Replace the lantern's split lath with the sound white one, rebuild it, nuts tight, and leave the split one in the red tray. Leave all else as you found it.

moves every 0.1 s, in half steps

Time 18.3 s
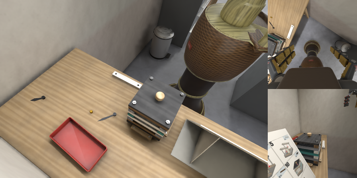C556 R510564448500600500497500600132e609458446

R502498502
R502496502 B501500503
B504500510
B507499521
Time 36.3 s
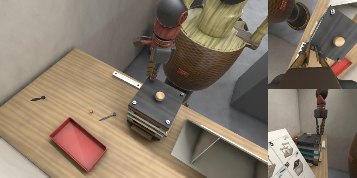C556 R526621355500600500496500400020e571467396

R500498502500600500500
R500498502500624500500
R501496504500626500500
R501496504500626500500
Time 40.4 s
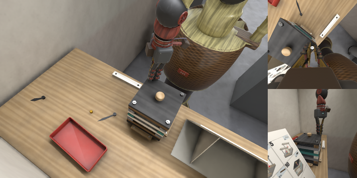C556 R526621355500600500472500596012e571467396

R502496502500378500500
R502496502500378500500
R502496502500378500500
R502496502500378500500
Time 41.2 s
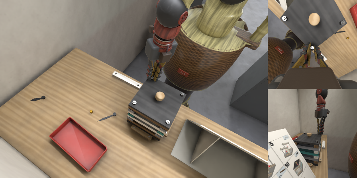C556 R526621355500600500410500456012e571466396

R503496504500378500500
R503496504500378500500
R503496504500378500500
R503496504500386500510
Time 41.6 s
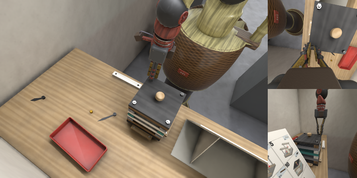C556 R526621355500600500476500403012e571466396

R501496504500426500508
hold
hold
R501498504500500500500
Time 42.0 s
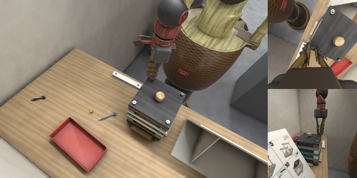C556 R526621355500600500498500400018e571466396

R500498502
hold
hold
hold
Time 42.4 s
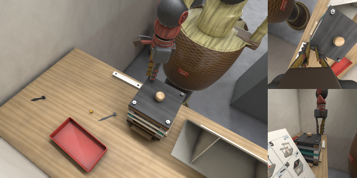C556 R526621355500600500498500400020e571466396

R500498502500550500500
R501498504500600500500
R500496502500624500500
R502496502500626500500
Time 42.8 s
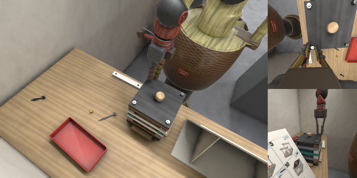C556 R526621355500600500436500423020e571466396

R502496502500626500500
R501498504500626500500
R500498502500624500500
R500498502500624500500
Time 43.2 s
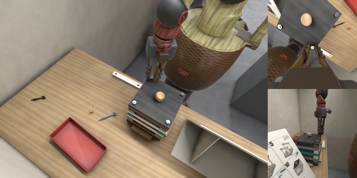C556 R526621355500600500400500501020e571466396

R500498502500626500500
R500498502500626500500
R500496502500626500500
R500496502500626500500
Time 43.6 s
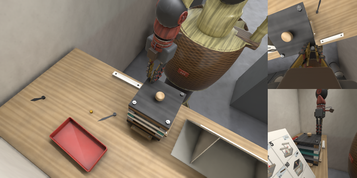C556 R526621355500600500439500579020e570466395

R501496504500626500500
R501498504500626500500
R500498502500624502500
R500498502500624502500
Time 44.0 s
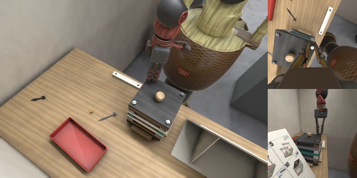C556 R526621355500600500524500597020e571466395

R502496502500626500500
R502496502500626500500
R500498502500626500500
R500498502500626500500
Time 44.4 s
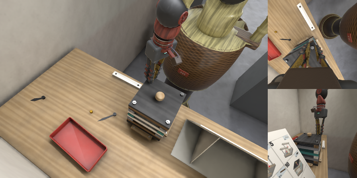C556 R526621355500600500591500542020e570466395

R500498502500626500500
R500496502500622502488
R501496504500608502500
R502496502500588502500
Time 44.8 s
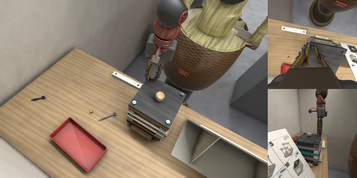C556 R526621355500600500593500462017e571466395

R502498502500552500500
R500498502500520500500
hold
hold
hold
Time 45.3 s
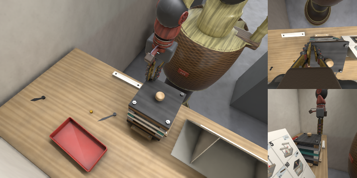C556 R526621355500600500586500448012e571466395

hold
R500498502498452500500
R500498502498404500500
R500498502500380500500
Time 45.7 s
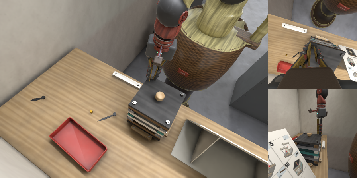C556 R526621355500600500599500489012e571466396

R500498502500378500500
R500498502500378500500
R500498502500378498500
R500498502500378498500
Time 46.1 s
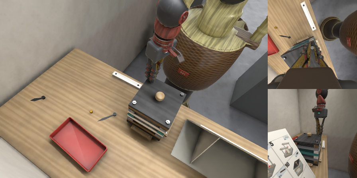C556 R526621355500600500572500569012e571466395

R500498502500378500500
R500498502500378500500
R500498502500378500500e500504498
R500498502500378498500
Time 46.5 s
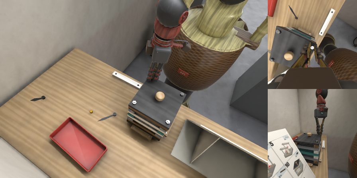C556 R526621355500600500494500600012e571466396

R500498502500378498500
R502498502500378500500
R502498502500378500500
R502498502500378500500
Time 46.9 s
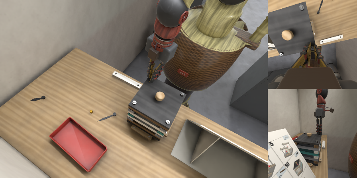C556 R526621355500600500419500559012e571466396

R502498502500378498500
R502498502500378498500
R502498502500378498500
R502498502500378500500
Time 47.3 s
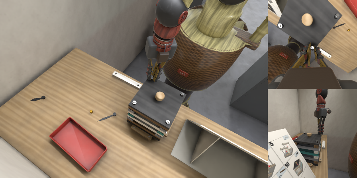C556 R526621355500600500403500476012e571466396

R503498504500378500500
R503498504500378500500
R503498504500378500500
R503498504500378500500
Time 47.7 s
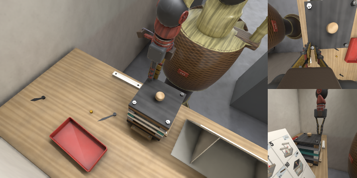C556 R526621355500600500456500410012e571466396

R501498504500386500510
R501498504500426500508
R501498504500470500500
hold
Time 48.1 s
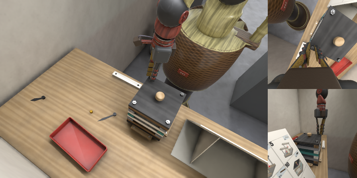C556 R526621355500600500498500400020e571466396

hold
hold
hold
hold
R500496502500550500500
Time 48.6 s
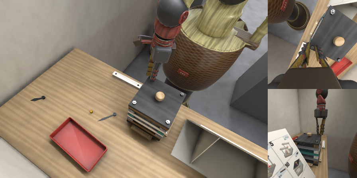C556 R526621355500600500498500400020e571466396

R500496502500600500500
R500498502500624500500
R500498502500624500500
R500498502500626500500
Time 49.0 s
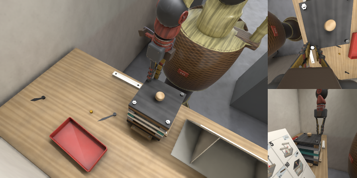C556 R526621355500600500428500430020e571466396

R500496502500626500500
R502498502500626500500
R500498502500626500500
R500498502500626500500
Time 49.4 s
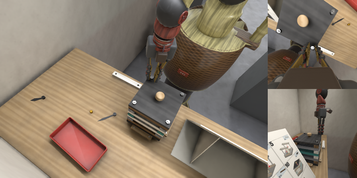C556 R526621355500600500401500513020e571466396

R500496502500624502500
R500496502500624502500
R503496504500626500500
R501498504500626500500
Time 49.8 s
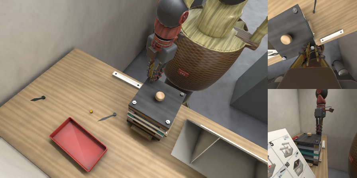C556 R526621355500600500448500586020e571466396

R500498502500626500500
R500498502500626500500
R500496502500626500500
R500496502500624502500
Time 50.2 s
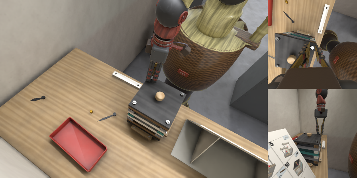C556 R526621355500600500535500594020e571466396

R500496502500624502500
R502498502500626500500
R500498502498626500500
R500498502500626502500
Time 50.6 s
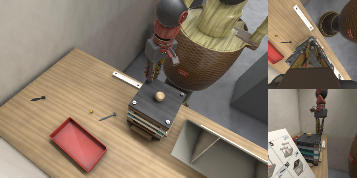C556 R526621355500600500595500531020e571466396

R501496504500622502488
R502496502500610500500
R500498502500590500500
R500498502500552500500
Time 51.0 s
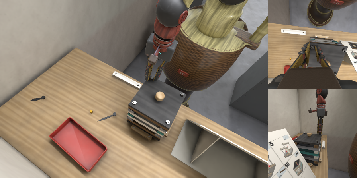C556 R526621355500600500590500456019e571466396

hold
hold
R500496502500500500500
hold
hold
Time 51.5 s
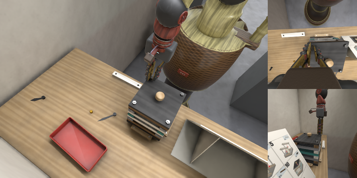C556 R526621355500600500586500448012e571466395

R500496502498452500500
R500496502498404500500
R500496502500382500500
R500496502500382500500
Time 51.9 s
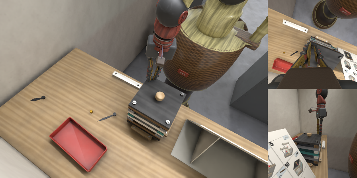C556 R526621355500600500600500499012e571466396

R500496502500380500500
R500496502498380500500
R500496502500380500500
R500496502500380498500
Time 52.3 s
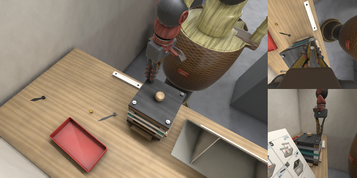C556 R526621355500600500566500575012e571466396

R500496502500380498500
R500496502500380500500
R500496502500380500500
R502496502500380500500
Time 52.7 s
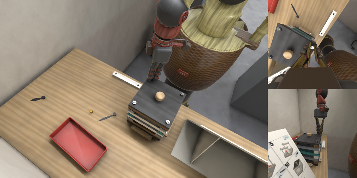C556 R526621355500600500486500599012e571466396

R502496502500380498500
R502496502500378498500
R502496502500378498500
R502496502500380500500
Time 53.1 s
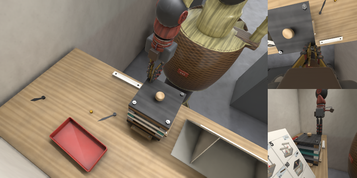C556 R526621355500600500416500554012e571466396

R502496502500380500500
R502496502500380498500
R502496502500380498500
R502496502500380500500
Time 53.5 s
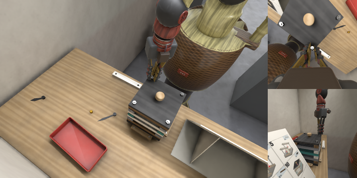C556 R526621355500600500404500472012e571466395

R503496504500380500500
R503496504500380500500
R503496504500380498500
R500498502500380498500
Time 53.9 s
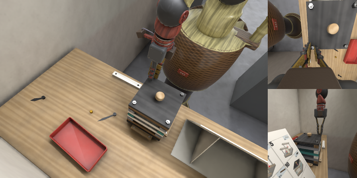C556 R526620355500600500459500409012e571466396

R500498502500380500500
R500498502500388500500
R502496502500428500500
R500494502500470500500
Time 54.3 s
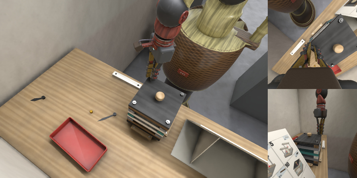C556 R526621355500600500530500405012e571466395

hold
hold
hold
R500486502
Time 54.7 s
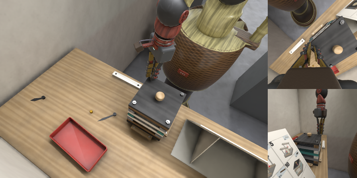C556 R526620355500600500533500405012e571466396

R498474502500502500500
R489464504500506500500
R475462506500514500500
R450470504500536500500
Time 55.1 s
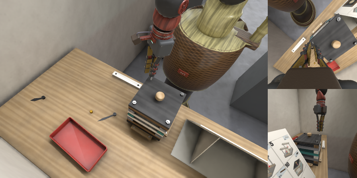C556 R522613355500600500525500403012e573464398

R428482504500562500500
R412498505500584500500
R406512506500596500500
R410528507500602502500
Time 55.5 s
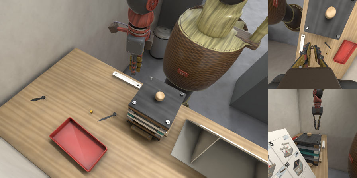C556 R504614355501600500465500406012e563467396

R414542507501604504500
R426558506501604504500
R440570504500604502500
R454580504500604502500
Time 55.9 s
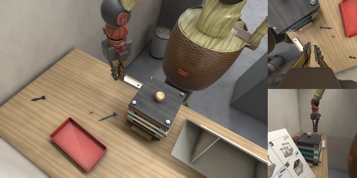C556 R489627356501600500411501455012e548476391

R464586502501604504500
R476592502501604504500
R484594501501600504500
R490592502500590502500
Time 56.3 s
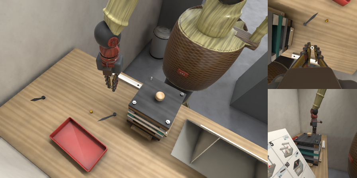C556 R483647356501600501403501526012e536489386

R496588501498572502500
R500574500498544502500
R504560501498520502500
R504540501
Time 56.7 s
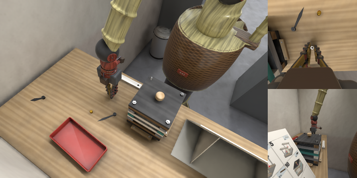C556 R482662356501600500414501552012e528501382

R506526501
R502510500
hold
hold
R502498500500500500515
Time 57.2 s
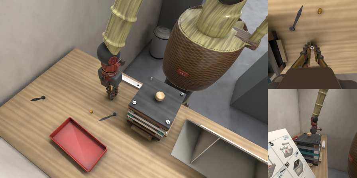C556 R482664356500600499414500552012e527504382

hold
hold
hold
hold
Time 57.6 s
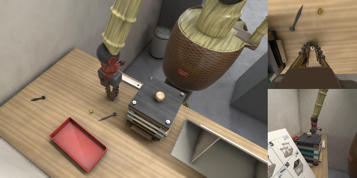C556 R482665356500600500414501552024e527504381

hold
hold
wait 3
R504496499
hold
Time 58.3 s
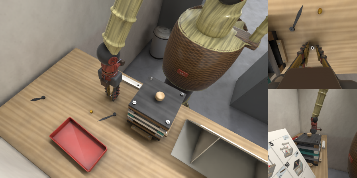C556 R483665356500600500414501552027e527504381

hold
hold
R504478499500502500500
R502458500500508500500
R502436500500528502500
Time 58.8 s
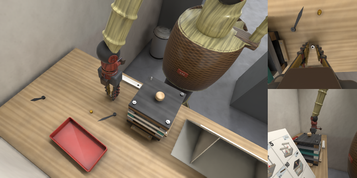C556 R483661356500600499416500554027e528501382

R506428501502550500500
R506420497500576500500
R507420495500596500500
R509418490500606500500
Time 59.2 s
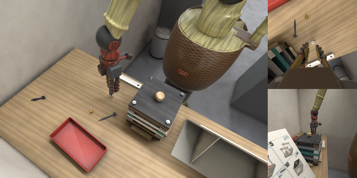C556 R483646355499600499452500587027e535490386

R510418488502608498500
R512418486500608498500
R517422483500608500500
R520422476500608500500
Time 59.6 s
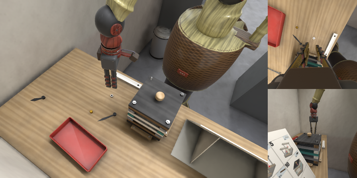C556 R486630352499600499526501596027e544480388

R524426472502608500500
R530432464500610498500
R535440457500610500500
R540450451500608500500
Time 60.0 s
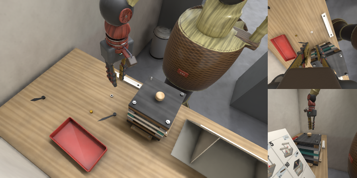C556 R491616345499600500587501550027e553473389

R546460446500608500500
R547472441500608500500
R549484441498604498500
R549496443498586498500
